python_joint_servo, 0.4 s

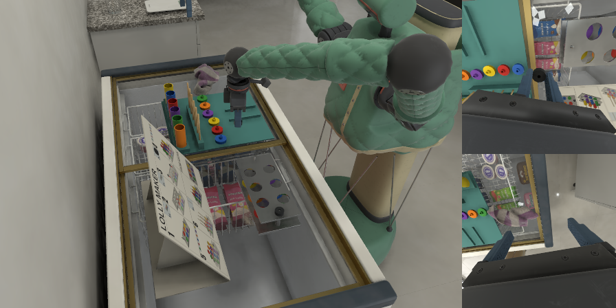R joints -11 117 24 104 119 -94 23, 631 -555 274, 0 0 -100, 0 -100 0, 110. L joints 140 32 -128 119 -55 67 45, 625 86 148, 0 -1 -100, 35 94 -1, 26. Torso joints 474. Base. Camera 967 1026 906, -24 -70 -67, -95 32 0
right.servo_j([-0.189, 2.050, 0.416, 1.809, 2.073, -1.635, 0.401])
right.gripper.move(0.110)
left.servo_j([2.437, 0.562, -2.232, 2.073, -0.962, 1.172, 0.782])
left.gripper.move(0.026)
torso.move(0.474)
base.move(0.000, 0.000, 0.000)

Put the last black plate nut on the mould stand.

right.servo_j([-0.188, 2.047, 0.414, 1.808, 2.071, -1.635, 0.399])
left.servo_j([2.364, 0.772, -2.197, 2.182, -1.128, 1.258, 0.916])
left.gripper.move(0.000)
